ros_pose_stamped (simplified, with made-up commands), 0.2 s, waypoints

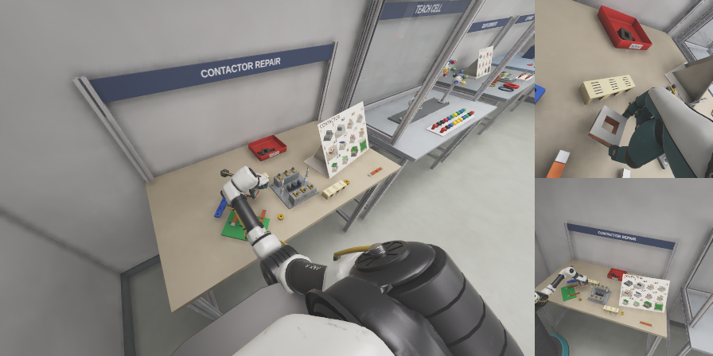R 544 -280 63, 0 0 -100, 60 -80 0, 28, tips 15 16 125, 15 75 125, 6 45 62, -10 43 56, -22 41 51. Base. Head -32 46. Camera 61 -45 709, 59 -36 -72, -52 -85 0
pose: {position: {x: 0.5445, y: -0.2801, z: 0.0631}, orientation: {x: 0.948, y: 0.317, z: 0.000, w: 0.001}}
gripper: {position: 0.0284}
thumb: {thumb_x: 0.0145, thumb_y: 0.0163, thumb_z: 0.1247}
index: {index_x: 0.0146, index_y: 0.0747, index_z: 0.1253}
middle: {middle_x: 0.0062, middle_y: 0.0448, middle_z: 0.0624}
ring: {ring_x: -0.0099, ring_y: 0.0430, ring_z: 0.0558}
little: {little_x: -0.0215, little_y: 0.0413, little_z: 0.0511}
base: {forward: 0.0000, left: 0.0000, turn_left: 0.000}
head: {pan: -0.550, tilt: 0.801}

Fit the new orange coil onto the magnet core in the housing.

pose: {position: {x: 0.5452, y: -0.2797, z: 0.0892}, orientation: {x: 0.948, y: 0.317, z: 0.001, w: 0.001}}
gripper: {position: 0.0131}
thumb: {thumb_x: 0.0179, thumb_y: 0.0501, thumb_z: 0.1156}
index: {index_x: 0.0194, index_y: 0.0430, index_z: 0.1154}
middle: {middle_x: 0.0062, middle_y: 0.0449, middle_z: 0.0624}
ring: {ring_x: -0.0102, ring_y: 0.0424, ring_z: 0.0559}
little: {little_x: -0.0210, little_y: 0.0411, little_z: 0.0516}
base: {forward: 0.0001, left: 0.0001, turn_left: 0.000}
